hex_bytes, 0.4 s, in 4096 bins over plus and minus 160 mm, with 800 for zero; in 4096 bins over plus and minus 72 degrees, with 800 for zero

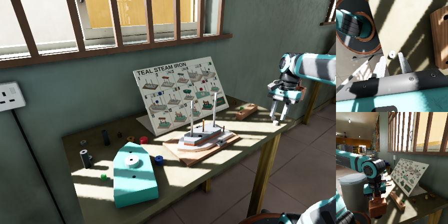R 468 401 730, -11 99 -8, -56 0 83, 35. Camera 448, -2 44 90, 100 5 0

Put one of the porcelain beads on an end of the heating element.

7DA80292A800800800ADF
